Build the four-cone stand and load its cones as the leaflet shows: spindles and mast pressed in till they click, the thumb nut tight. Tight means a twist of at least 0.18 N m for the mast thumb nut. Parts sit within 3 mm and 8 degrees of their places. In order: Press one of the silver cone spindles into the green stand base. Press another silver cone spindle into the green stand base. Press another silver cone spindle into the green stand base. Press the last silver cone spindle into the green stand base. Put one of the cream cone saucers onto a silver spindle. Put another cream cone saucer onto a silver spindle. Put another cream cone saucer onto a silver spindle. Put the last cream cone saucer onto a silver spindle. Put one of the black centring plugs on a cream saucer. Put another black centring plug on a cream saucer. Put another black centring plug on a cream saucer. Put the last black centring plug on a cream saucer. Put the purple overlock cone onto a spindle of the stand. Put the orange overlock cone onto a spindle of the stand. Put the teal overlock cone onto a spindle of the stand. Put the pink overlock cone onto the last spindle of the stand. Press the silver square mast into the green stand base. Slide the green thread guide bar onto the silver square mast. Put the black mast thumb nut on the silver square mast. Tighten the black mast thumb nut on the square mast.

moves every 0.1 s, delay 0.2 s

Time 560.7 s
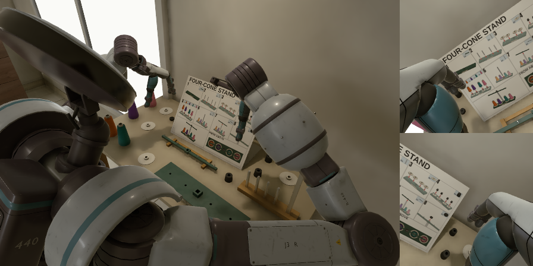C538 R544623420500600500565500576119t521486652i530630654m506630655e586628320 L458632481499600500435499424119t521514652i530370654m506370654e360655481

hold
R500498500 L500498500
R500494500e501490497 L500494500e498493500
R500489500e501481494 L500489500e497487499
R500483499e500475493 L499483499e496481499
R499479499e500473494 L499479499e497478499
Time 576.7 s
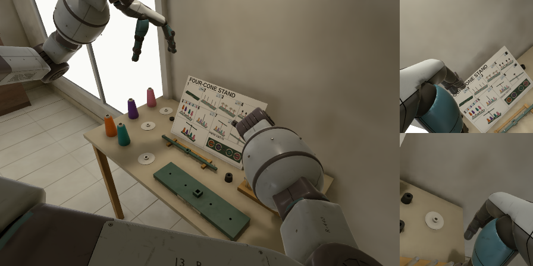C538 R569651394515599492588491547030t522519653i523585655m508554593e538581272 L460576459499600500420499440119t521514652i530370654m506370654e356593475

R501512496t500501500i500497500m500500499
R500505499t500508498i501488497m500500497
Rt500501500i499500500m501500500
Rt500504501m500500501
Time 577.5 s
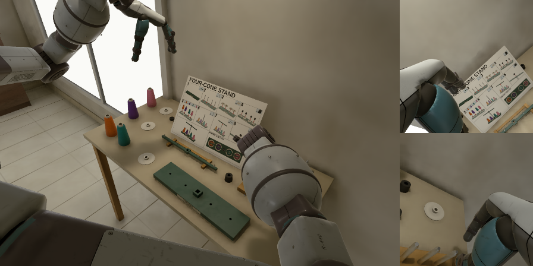C538 R571660391515598492588490546012t522534653i523579654m509554592e537585269 L460576459499600500420499440119t521514652i530370654m506370654e356593475

R499520500t500509498i501493498m500500497
R499518500t500501500i500500501m500501500
R499515500t500503499i500499500m500500499e498504501
R499509500t499497501i499504501m500500502
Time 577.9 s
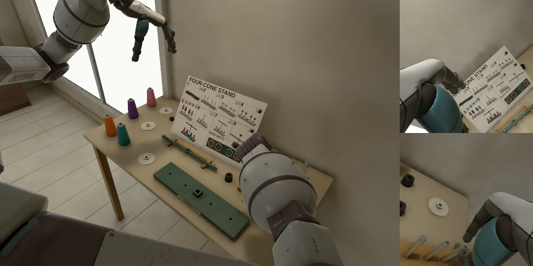C538 R570667391515598492588490546005t522539652i524576653m509554591e536589270 L460576459499600500420499440119t521514652i530370654m506370654e356593475

R500503500
hold
hold
R501500500t500502500i500500501
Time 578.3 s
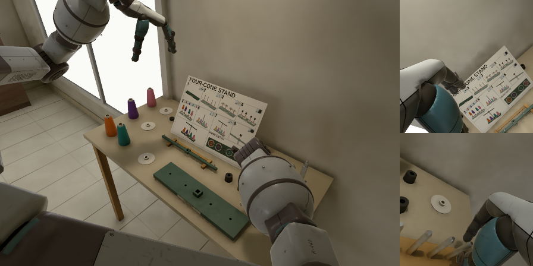C538 R570671391515598492588490546009t521537653i523579654m509554593e535590270 L460576459499600500420499440119t521514652i530370654m506370654e356593475

R501501500t500505500i500496500
hold
Rt500504500i501494500
Rt500504500
Rt500504500i501495500
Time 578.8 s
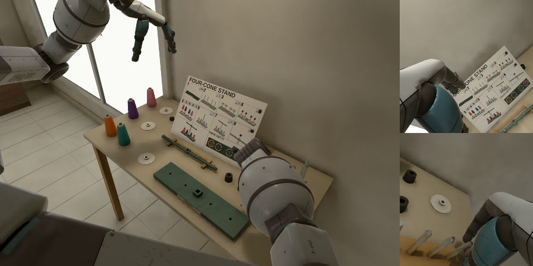C538 R570671391515598492588490546005t521541653i524577655m509554593e535590270 L460576459499600500420499440119t521514652i530370654m506370654e356593475

Rt500504500i501494500
Rt500499500i500499500
Rt501506498i501494498m500500498
R500499500t502513496i502488495m500499496
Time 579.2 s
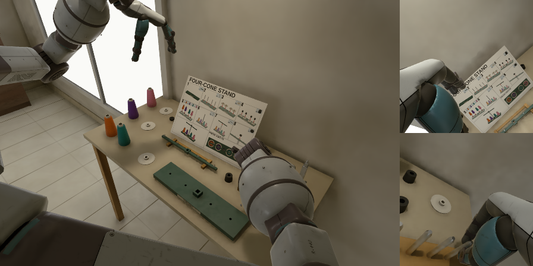C538 R570671391515598492588490546000t521544654i524572656m509554593e535590270 L460576459499600500420499440119t521514652i530370654m506370654e356593475

R500491500t502517494i503485494
R499483500m500500496
R491477496i502485495m500500496
R479478491m500500496e503490488
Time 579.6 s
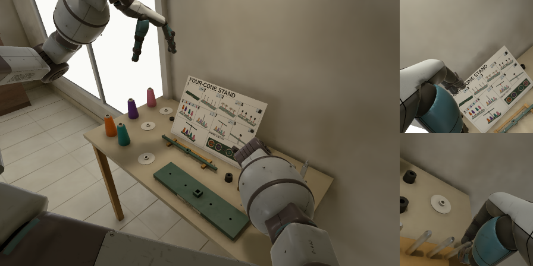C538 R570670391515598492588490546000t522545653i525570655m509554590e535590270 L460576459499600500420499440119t521514652i530370654m506370654e356593475

R465484485500499500500m500500496e501493484
R453491481e499498483
R447497478m500500496e497503484
R447501477e496506487
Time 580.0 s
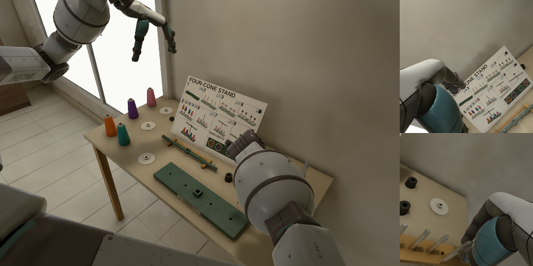C538 R562661387516598492588489546000t521546652i525571655m509554585e536586265 L460576459499600499420499440119t521514652i530370654m506370654e356593475

R448504478m500501497e495508489
R451507480e495509493
R462509485499500501500
R475511490m500501498
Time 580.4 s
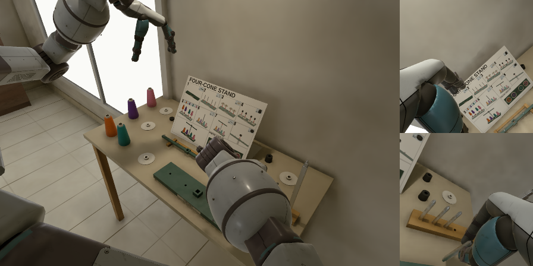C538 R540661379516598493588489547000t521546652i525571655m509554581e534588259 L460576459499600499420499440119t521514652i530370654m506370654e356593475

R488508495
hold
hold
hold
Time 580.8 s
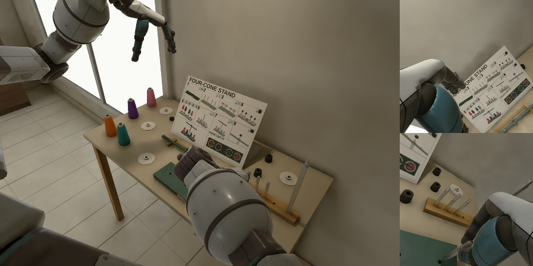C538 R528664374516598492588490547000t521546652i525571655m509556579e533592258 L460576459499600500420499440119t521514652i530370654m506370654e356593475

hold
R500502500
R501505501
R501506501
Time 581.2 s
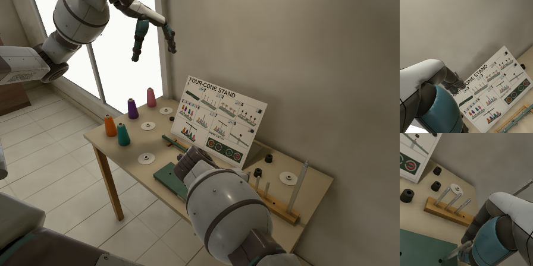C538 R528665374515598492588490547000t521546652i525571655m509556578e533592258 L460576459499600500420499440119t521514652i530370654m506370654e356592475

R501506501
R500506500
R499506499
R499505499
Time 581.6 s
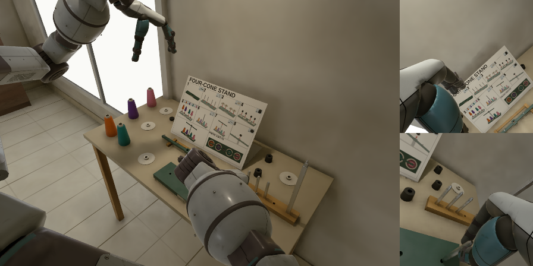C538 R529667374515598492588490547000t521546652i525571655m509556578e532593258 L460576459499600500420499440119t521514652i530370654m506370654e356592475

R499505499501500500500
R499506499502500499500
R499506498502500498500
R499505499
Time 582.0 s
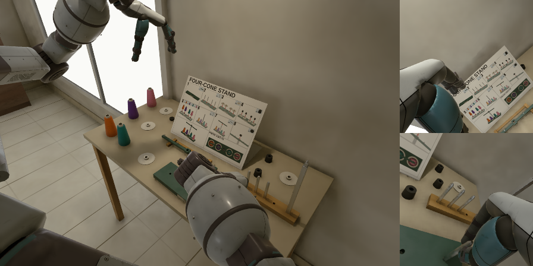C538 R528669374515599493588490547000t521546652i525571655m509556578e532594258 L460576459499600500420499440119t521514652i530370654m506370654e356592475

R499505499501500499500
R499506499t503515495e500501501
R499507499e501501501
R500507500500500500500e500502501
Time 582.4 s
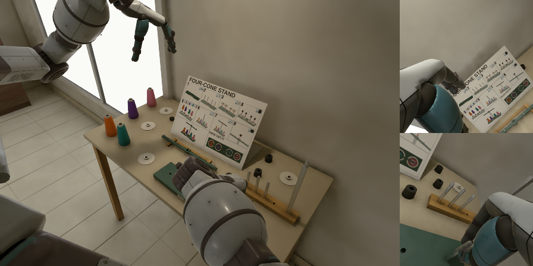C538 R528671374518598495588487546000t521546652i525571655m509556578e531596257 L460576459499600500420499440119t521514652i530370654m506370654e356592475

R501501500
R501500500
hold
hold
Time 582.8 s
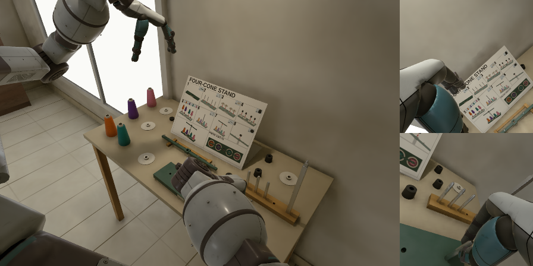C538 R528671374518598495588487546000t521546652i525571655m509556578e531595257 L460576459499600500420499440119t521514652i530370654m506370654e356593475

L500500500
hold
Rt504513496i502487495
R500501500t502505498i501494498
Rt500499500i500501500
R500500500
Ri500501500
Rt500499500
Rt500498500i500502500
R500495500t500493500i499507500m500500502
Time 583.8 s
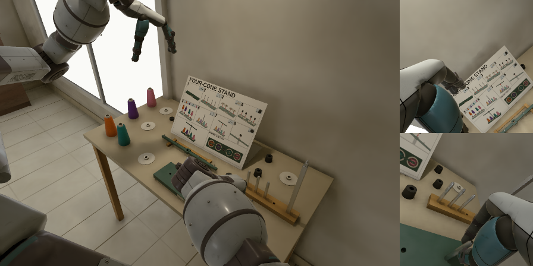C538 R528671374518598495588487546000t521544653i525573655m509556578e531595257 L460576459499600500420499440119t521514652i530370654m506370654e356593475

R500487500t500490500i498510499m500499506
R501478501i498509500m500497507
R503473502i499505500m500499508
R512475509e506486505
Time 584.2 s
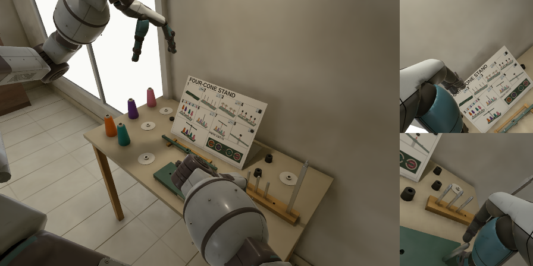C538 R528667374518598495588487546012t521536653i523580654m509555582e532595257 L460576459499600500420499440119t521514652i530370654m506370654e356593475

R523481516499500501500t501499501m500501505e507486511
R534487523e506489516
R538493527499500501500m500500503e505493519
R541497529499500501500m500500503e505494521
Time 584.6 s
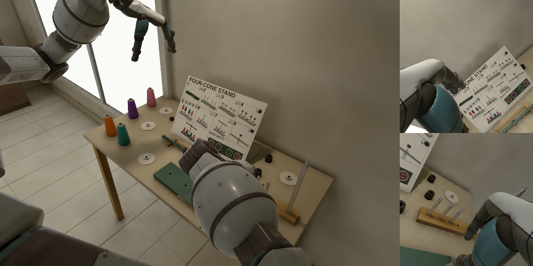C538 R535658378517598494588487547016t521532653i523584655m509554590e534589258 L460576459499600500420499440119t521514652i530370654m506370654e356593475

R541499529e504496522
R540502528500500500500e503498522
R537504526500500500500e502499522
R529507520500500500500
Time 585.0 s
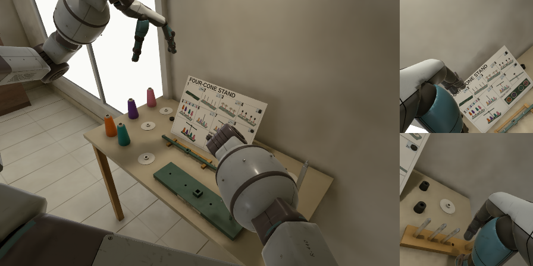C538 R552657390516598492588490546016t521532654i523584655m509554593e536587267 L460576459499600500420499440119t521514652i530370654m506370654e356593475

R519509513
R509507505
R502503501
hold
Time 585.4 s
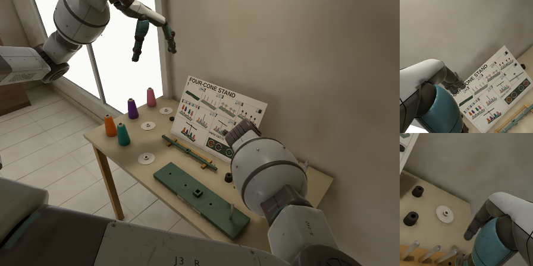C538 R563660397515599492588491546016t521532654i523584655m509554593e537587275 L460576459499600500420499440119t521514652i530370654m506370654e356593475

hold
R500501500
hold
R500501500
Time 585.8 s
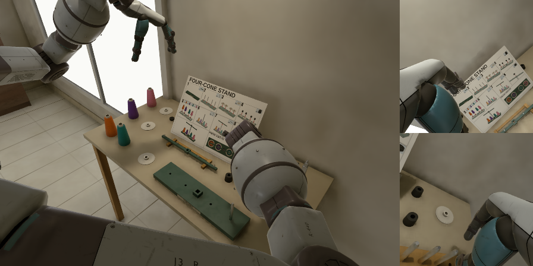C538 R563660397515598492588490546016t521532654i523584655m509554593e537588275 L460576459499600500420499440119t521514652i530370654m506370654e356593475

R500501500
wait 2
R500506500t500502500i500499500
R500513500t500504500i500496500
R499518500t500505499i500496499m500500499
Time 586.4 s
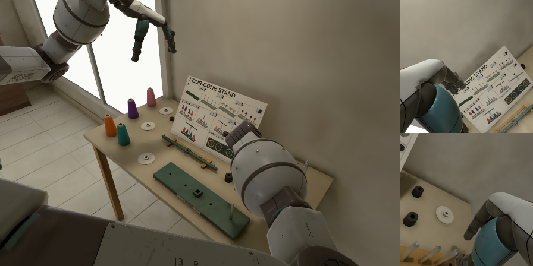C538 R563660397515598492588490546016t521532654i523584655m509554593e536588275 L460576459499600500420499440119t521514652i530370654m506370654e356593475

R500518500500501500500t500502500i500499500m499500500
R500518500t500502500i500499500e498505504
R499516500t500507499i501494499m500500498
R500508500t499500500i500501500m501500500
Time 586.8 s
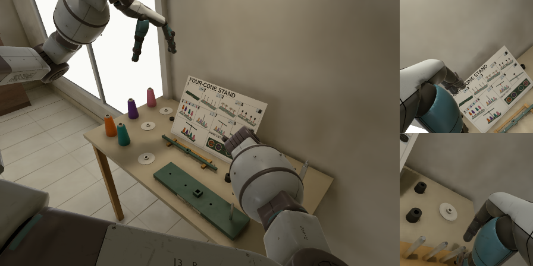C538 R563667397515599492588490546010t522537653i523580654m509554593e535591276 L460576459499600500420499440119t521514652i530370654m506370654e356593475

Rt500498500i500501500m500500501
R500500500
Rt500498500
hold
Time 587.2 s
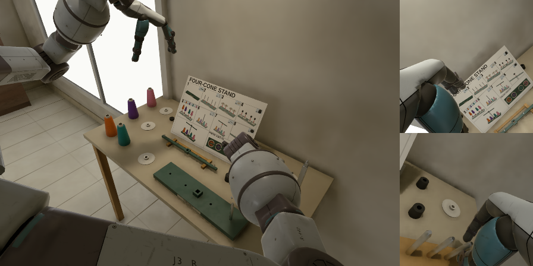C538 R563671397515599492588490546008t521538653i523580654m509554593e535592276 L460576459499600500420499440119t521514652i530370654m506370654e356593475

hold
R500499500
hold
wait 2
Rt500502500
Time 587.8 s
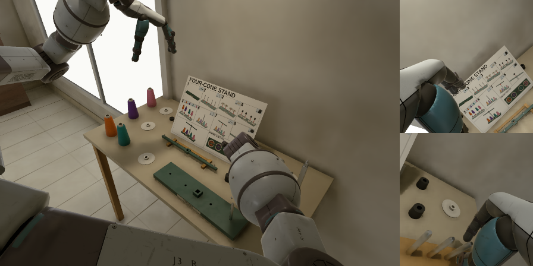C538 R563671397515599492588490546010t521536653i523580654m508554593e535592276 L460576459499600500420499440119t521514652i530370654m506370654e356593475

R500501500t500505500i500497500
hold
Rt500504500
Rt500504500i500497500
Rt500504500
Rt500504500i500497500
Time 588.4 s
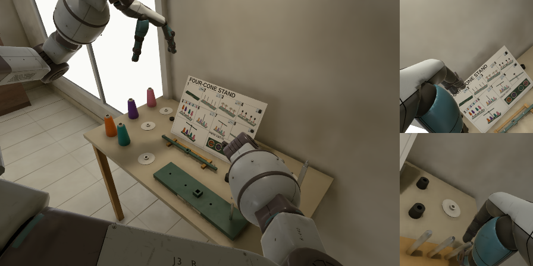C538 R563671397515599492588490546004t521541653i524577654m508554593e535592276 L460576459499600500420499440119t521514652i530370654m506370654e356593475

Rt500504500i501497500
Rt500504500i501497500
R500499500t500502499i500498499m500500499
R500493500t501508497i501492497m500500497
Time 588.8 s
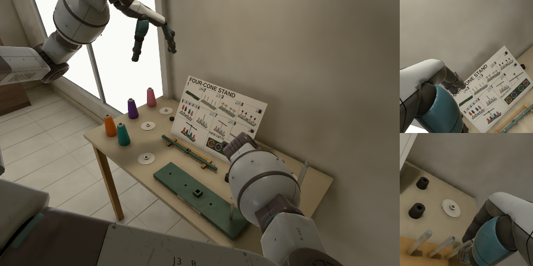C538 R563671397515599492588490546000t522545653i524574655m508554593e535592276 L460576459499600500420499440119t521514652i530370654m506370654e356593475

R500484500t501514495i502487495m500499496
R500472500500499500500t501515495i502486496m500500496
R498464499t502514495m500500496e506482495
R494457498499498500500m500500496e507478493
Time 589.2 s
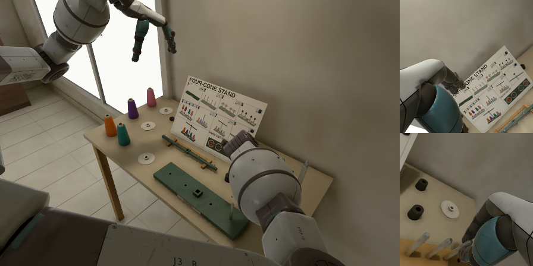C538 R563668397515599492588490546000t521547653i524573654m508554591e535591276 L460576459499600500420499440119t521514652i530370654m506370654e356593475

R488454498499496500500i502486495m500500496e507478492
R479460496500496501500m500500496e505484492
R469470495500497501500e503490493
R459486493500497500500m500500496e500498496
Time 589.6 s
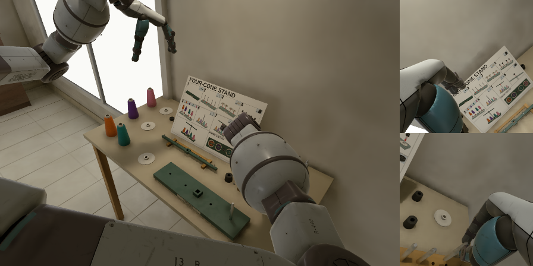C538 R560651397516598492587490549000t521548652i524573655m508554585e538583273 L460576459499600500420499440119t521514652i530370654m506370654e356593475

R453502492499496500500e498505498
R451516491499496501500e496512500
R452521492499496501500m500501498e496515502
R453525492499496501500e495518503
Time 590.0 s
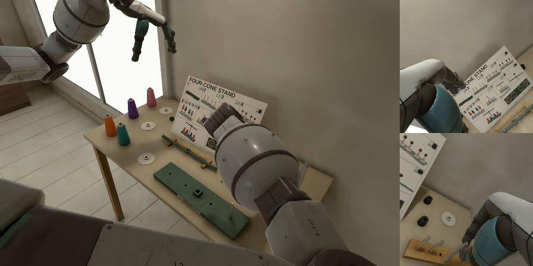C538 R544644394516598494584489553000t521548652i524573654m508554581e538582270 L460576459499600500420499440119t521514652i530370654m506370654e356593475

R455527493500497500500e494520504
R458528493500497500500e493520505
R462528494500497500500e493519505
R473525495499497501500
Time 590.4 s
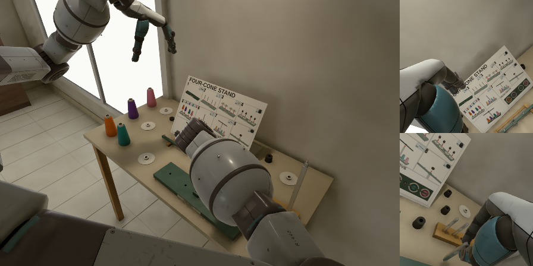C538 R524654391516598494581490558000t521548652i524573654m508555579e536589271 L460576459499600500420499440119t521514652i530370654m506370654e356593475

R483518497
R492510498
hold
R500500500
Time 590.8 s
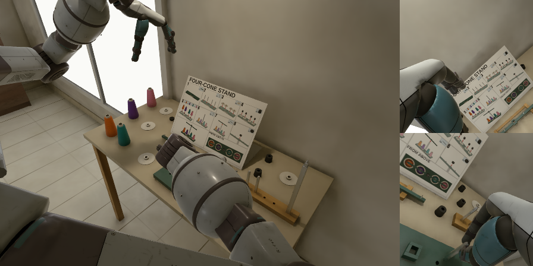C538 R512664389516599494579490561000t521548652i524573654m508555579e533596273 L460576459499600500420499440119t521514652i530370654m506370654e356593475

hold
hold
R501501500501500503500
R502502499502500506500t504513496m500501499
R503502498503500508500
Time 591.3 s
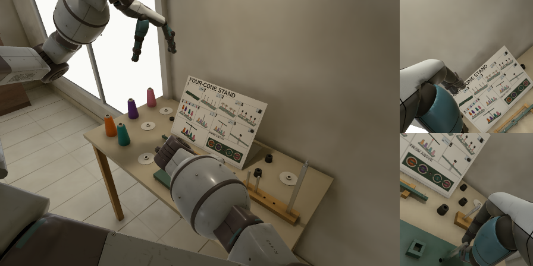C538 R512665389516599494579491561000t521548652i524573654m508555579e533596273 L460576459499600500420499440119t521514652i530370654m506370654e356593475

R502501498503500508500
R502500499
R501500500501500502500
hold
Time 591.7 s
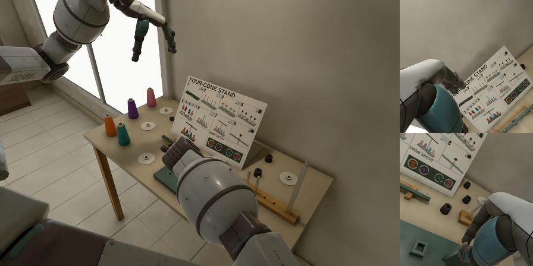C538 R512665389505600498579497561000t522547653i524572654m508556578e533596268 L460576459499600500420499440119t521514652i530370654m506370654e356593475

R500500500
hold
R500500499
R500500498
R500502499
